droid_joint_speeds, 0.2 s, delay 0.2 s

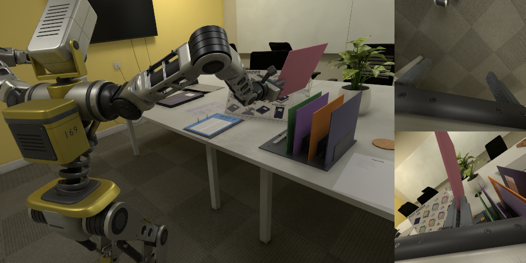R joints 24 120 -58 111 -32 -42 -9, 415 -640 326, 85 -52 -3, -49 -79 -37, 4. L joints -22 124 29 117 119 -79 38, 364 301 274, 0 0 -100, 0 100 0, 110. Torso joints 369. Base. Camera -517 -634 548, 86 32 -40, 31 -95 -10

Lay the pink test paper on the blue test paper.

[-0.16, -0.51, 0.68, 0.33, 0.68, -0.49, -0.51, 1.00, 0.00, 0.00, 0.00, 0.00, 0.00, 0.00, 0.00, 0.00, 0.000, 0.000, 0.000, 0.00]
